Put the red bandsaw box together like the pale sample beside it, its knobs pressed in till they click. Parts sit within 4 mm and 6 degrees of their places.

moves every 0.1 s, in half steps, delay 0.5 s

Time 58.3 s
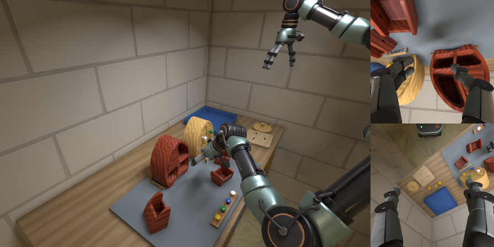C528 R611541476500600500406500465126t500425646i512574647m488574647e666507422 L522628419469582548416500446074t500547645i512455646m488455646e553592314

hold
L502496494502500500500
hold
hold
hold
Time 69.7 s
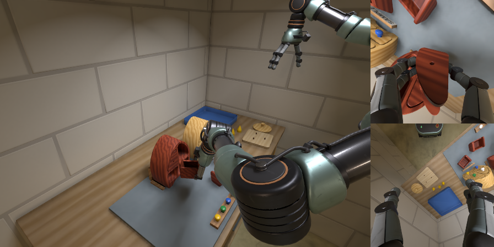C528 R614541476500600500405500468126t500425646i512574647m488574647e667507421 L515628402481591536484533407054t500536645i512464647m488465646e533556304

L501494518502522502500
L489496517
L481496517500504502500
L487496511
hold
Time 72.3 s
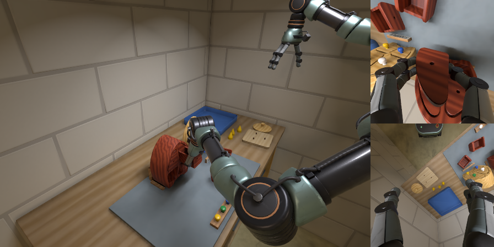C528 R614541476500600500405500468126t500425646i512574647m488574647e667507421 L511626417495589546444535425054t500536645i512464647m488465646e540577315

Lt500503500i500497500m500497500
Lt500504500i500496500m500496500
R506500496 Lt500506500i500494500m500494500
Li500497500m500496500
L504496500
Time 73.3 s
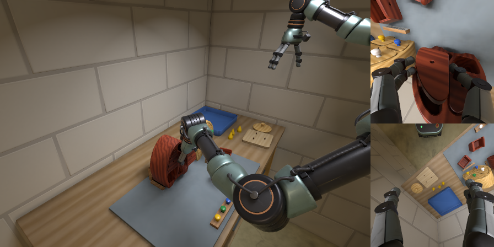C528 R614541476500600500405500468126t500425646i512574647m488574647e667507421 L505627421495589546444535425068t500543645i512457647m488458646e541581322

L538496471500498502500
L524498480498498506500
L509498487495500512500
L501498488493498517500
L497498484490496525500
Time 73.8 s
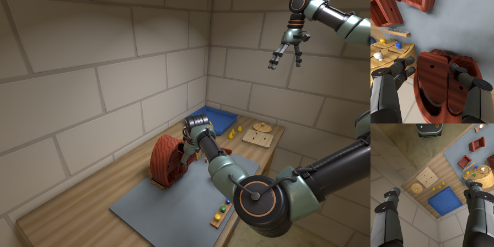C528 R614541476500600500405500468126t500425646i512574647m488574647e667507421 L509626419494589546444535425070t500544645i512457647m488458646e540578317

L495498482488496529500
L498496480488496531500
L497494482490496527500
L497496484492498523500
L495498492495498518500
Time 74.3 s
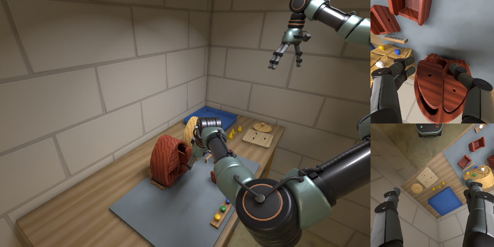C528 R614541476500600500405500468126t500425646i512574647m488574647e667507421 L513627413484589542442525423070t500544645i512457647m488457646e540575310

L490500501495498512500
L479498512
L468498522
L466496523
L472498522
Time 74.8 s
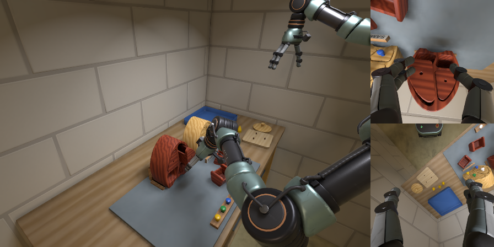C528 R614541476500600500405500468126t500425646i512574647m488574647e667507421 L511626409460586533441503420070t500544645i512457647m488457646e544582311

L481498515
L487496509
L496496502
L506496496
L506496494
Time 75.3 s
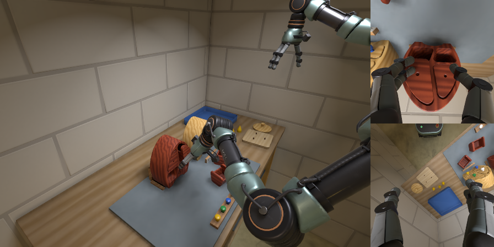C528 R614541476500600500405500468126t500425646i512574647m488574647e667507421 L503626413458585531441500419070t500544645i512457647m488457646e547587319

hold
hold
hold
L521498486
L540498475500498500500t500504500i500496500m500496500
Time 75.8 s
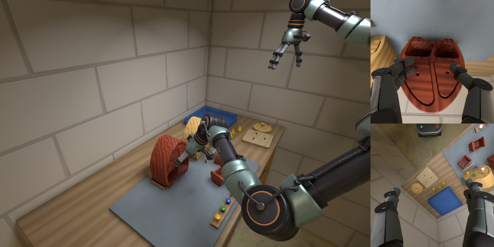C528 R614541476500600500405500468126t500425646i512574647m488574647e667507421 L501626415458585531441500419070t500544645i512457647m488457646e547588321

L548500480502490502500t500505500i500495500m500495500
L551502490502482502500m500495500
L552506504502474500500
L553508514504468500500
L553510518504464500500
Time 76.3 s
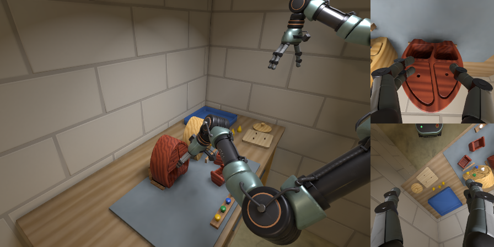C528 R614541476500600500405500468126t500425646i512574647m488574647e667507421 L503627413458585531441500419070t500544645i512457647m488457646e547587319

L551510516502464500500
L549508516502464500500
L549506516504462498500
L547508516504462498500
L543508513502464498500
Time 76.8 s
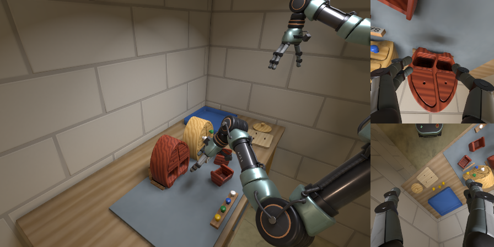C528 R614541476500600500405500468126t500425646i512574647m488574647e667507421 L517629413451584523460502408079t500549645i512453647m488452646e557597322

L541506513502464496500
L541506515504464496500
L541508513504464496500
L541508511502464494500
L541506513502464496500
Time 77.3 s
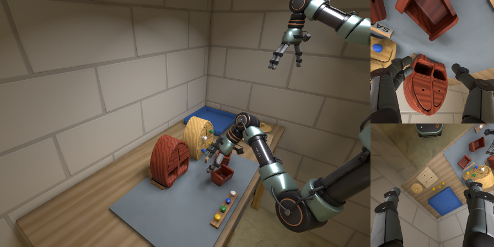C528 R614541476500600500405500468126t500425646i512574647m488574647e667507421 L530632418447585506498505400079t500549645i512452647m488452646e582609342

L541506513502464496500
L541508513504464496500
L541508513504464496500
L537506509502468496500
L531504508502474496500
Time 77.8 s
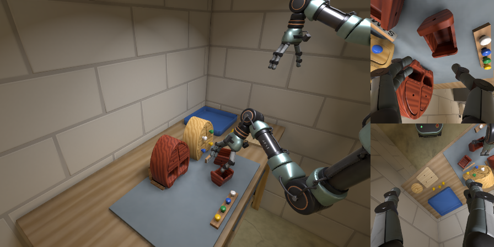C528 R614541476500600500405500468126t500425646i512574647m488574647e667507421 L540634421451587492529507405079t500549645i512452647m488452646e592609353

L524504506502480496500
L516502503502486498500
L508500501
hold
hold
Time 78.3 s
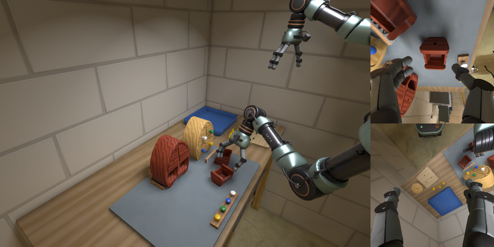C528 R614541476500600500405500468126t500425646i512574647m488574647e667507421 L551637425459589479560508420079t500549645i512452647m488452646e599605364

L502498498
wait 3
L494522496
L489546493
L487554491
L487552493t500497500i500503500m500504500
L490544493t500494500
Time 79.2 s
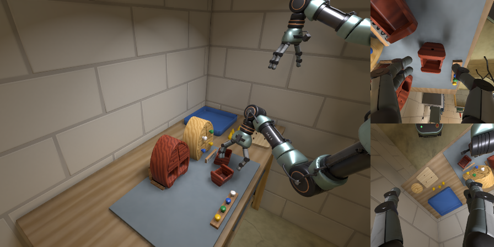C528 R614541476500600500405500468126t500425646i512574647m488574647e667507421 L553638425462589477565508424079t500549645i512452647m488452646e600605365

L494534494t500497500i500503500
L498518496502500498500t500495500i500504500m500503500
Lt500501500i500501500m500501500
hold
Lt500496500i500504500m500504500
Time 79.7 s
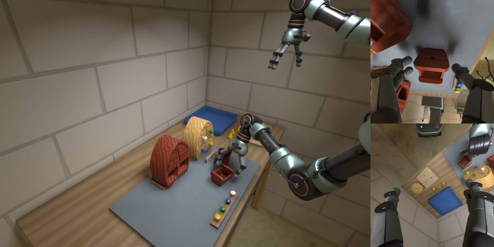C528 R614541476500600500405500468126t500425646i512574647m488574647e667507421 L550650424462589477565508424077t500548645i512453647m488454646e597606362

Li500505500m500505500
Lm500505500
Lt500495500i500505500m500505500
Lt500495500i500505500m500505500
Lt500495500i500505500m500505500
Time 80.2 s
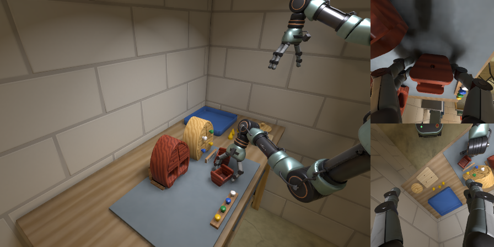C528 R614541476500600500405500468126t500425646i512574647m488574647e667507421 L549654424462590478565508424071t500544645i512457647m488457646e596606361

Lt500501500i500505500m500500501
Lt500501500i500505500
Li500505500
Lt500489499i500506499m500508499
Lt500478496i500512498m500515497
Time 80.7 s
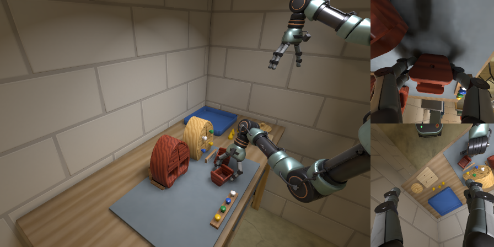C528 R614541476500600500405500468126t500425646i512574647m488574647e667507421 L549654424462590478565508424058t500538645i512463647m488462647e596606361

Lt500471492i500518495m500521495
L502494498i500519495
L500478498t500472492i500521495m500522495
L498462498500502502500
L492462493500508502500
L485470485500516500500
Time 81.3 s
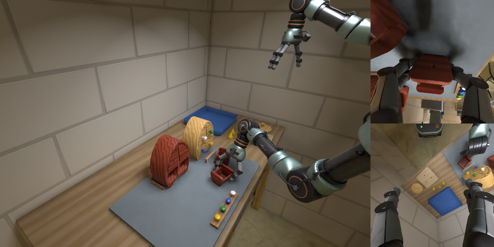C528 R614541476500600500405500468126t500425646i512574647m488574647e667507421 L549654424462590478565508424053t500536645i512467647m488464647e596606361

L476480478500524500500
L470488474500528500500
L464492471500532500500
L462494471500536500500
L462494471500536500500
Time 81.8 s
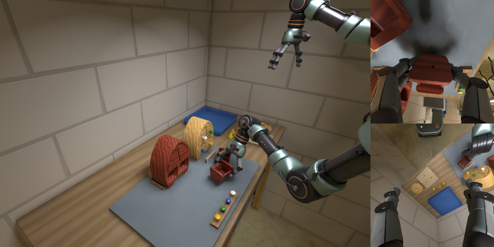C528 R614541476500600500405500468126t500425646i512574647m488574647e667507421 L547647423461590479562509422052t500535645i512467646m488464647e596607361

L464496471500538500500
L466498471500536500500
L468498471500536500500
L468498473500536500500
L470500474502536500500
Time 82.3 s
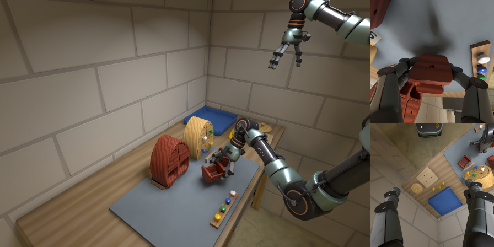C528 R614541476500600500405500468126t500425646i512574647m488574647e667507421 L538645416457590492536509407052t500535645i512467646m488464647e589610349

L468500473502536500500
L468500471500536500500
L466498471500536500500
L466498471500536500500
L464500471502536502500
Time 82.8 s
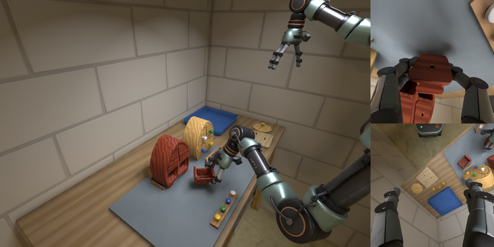C528 R614541476500600500405500468126t500425646i512574647m488574647e667507421 L528645409457590507502508400052t500535645i512467646m488464647e576608332

L464500469502536502500
L466498469500534500500
L470498476500530500500
L471498484500524500500
L472496494500516500500
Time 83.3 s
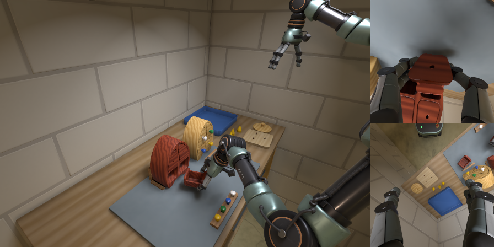C528 R614541476500600500405500468126t500425646i512574647m488574647e667507421 L518646403462590521468509406052t500535645i512467646m488464647e559598314

L473496506500508500500
L477496514
L487498509
hold
hold
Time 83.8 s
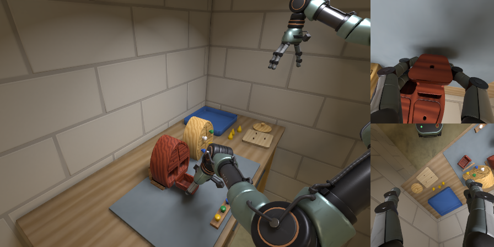C528 R614541476500600500405500468126t500425646i512574647m488574647e667507421 L509647397469590531444509418052t500535645i512467646m488464647e545580302

hold
hold
L502496498
L502494498
hold
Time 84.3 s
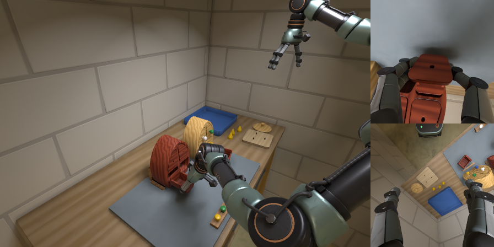C528 R614541476500600500405500468126t500425646i512574647m488574647e667507421 L505647399470590532442509419052t500535645i512467646m488464647e545580305

L502496498
hold
hold
L502498500500502502500
L498498504
L496498506
